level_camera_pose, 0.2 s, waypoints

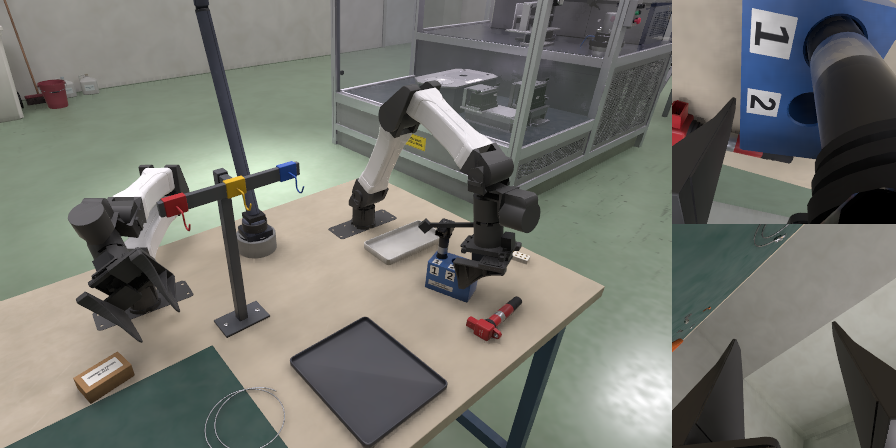R -310 530 576, 59 25 -77, 77 -47 44, 75. L 283 591 784, 14 99 -9, 57 0 82, 75. Camera 1493, 0 51 86, 100 1 0
R423633394559525423577453544075 L571648446514599491557500582075

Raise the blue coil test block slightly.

L571648446514599491557500582051
